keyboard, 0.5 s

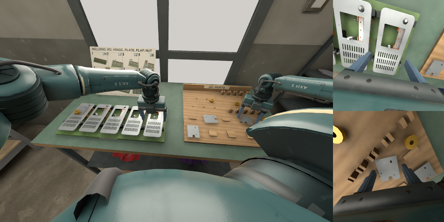R 435 453 387, -1 99 -16, 81 -8 -58, 71. L -61 411 352, 0 100 0, 100 0 -9, 94. Base. Head -25 46. Camera 483, 0 72 70, 100 0 0

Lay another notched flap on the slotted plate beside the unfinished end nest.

R> a1 f2 x21
